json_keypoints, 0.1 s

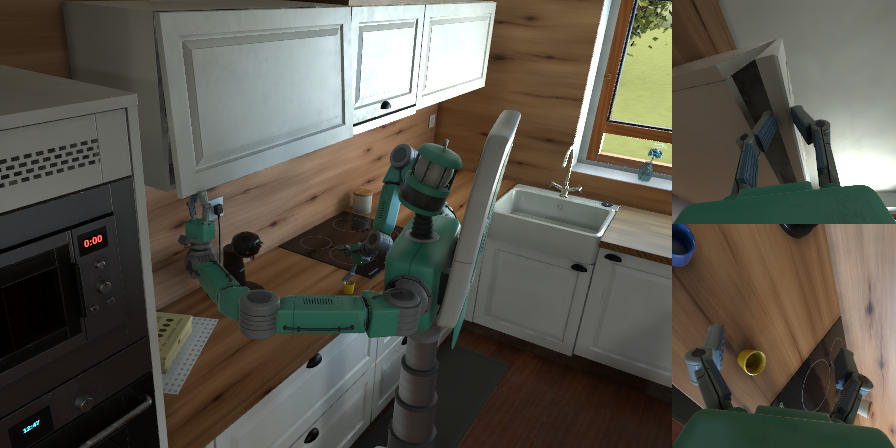R 426 -375 144, 73 -12 -67, 44 -68 60, 116. L 645 267 623, 8 -12 99, -97 21 10, 20. Base. Camera -251 1578 1211, 31 -86 -39, -93 -36 4
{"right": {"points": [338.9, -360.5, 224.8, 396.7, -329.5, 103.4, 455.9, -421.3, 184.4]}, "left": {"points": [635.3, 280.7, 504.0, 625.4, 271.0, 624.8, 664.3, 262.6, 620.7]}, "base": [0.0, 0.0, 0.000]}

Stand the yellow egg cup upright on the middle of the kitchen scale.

{"right": {"points": [338.0, -360.3, 225.2, 395.9, -329.4, 103.9, 455.0, -421.3, 185.0]}, "left": {"points": [568.1, 295.0, 515.7, 580.1, 280.4, 634.6, 599.3, 276.3, 630.5]}, "base": [-0.2, -0.2, 0.000]}
